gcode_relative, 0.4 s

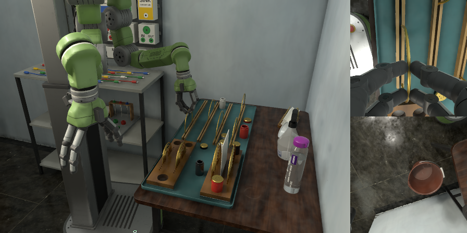R 202 -536 275, 0 0 -100, 48 88 0, 126, tips 18 -74 147, 18 74 147, -18 74 147, -18 -74 147. L 374 70 123, 15 -3 -99, 97 -17 15, 0, tips 18 8 147, 18 -8 147, -18 -8 147, -18 8 147. Base. Camera 511 -1138 698, -14 88 -45, 99 16 -1

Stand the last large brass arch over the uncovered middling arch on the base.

T2 G91 G1 X3.2 Y-52.1 Z26.4 A0.0 B0.0 C0.0 S0.0
